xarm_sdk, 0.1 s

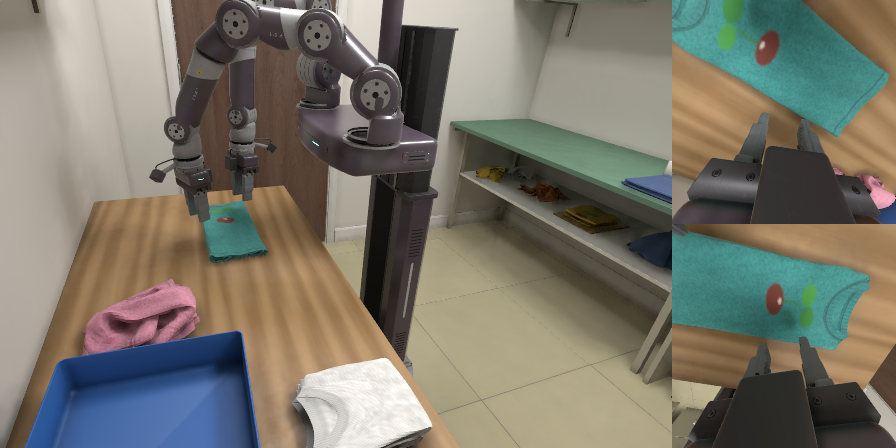R 313 -106 860, 5 2 -100, 38 -92 0, 43. L 439 -6 859, -7 0 -100, -38 92 3, 43. Base. Camera 464 991 1326, -34 -82 -45, -93 35 5
right.set_servo_cartesian([313.3, -105.8, 860.1, -179.8, -3.2, 22.4])
right.set_gripper_position(387)
left.set_servo_cartesian([439.4, -5.7, 858.7, 178.2, -3.8, -157.6])
left.set_gripper_position(387)
base.move(0.0, 0.0, 0.0)

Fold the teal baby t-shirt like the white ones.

right.set_servo_cartesian([311.5, -87.3, 856.4, -179.0, -4.0, 15.9])
left.set_servo_cartesian([434.7, -19.2, 854.8, 178.7, -4.0, -164.6])
base.move(0.1, -0.2, 0.0)
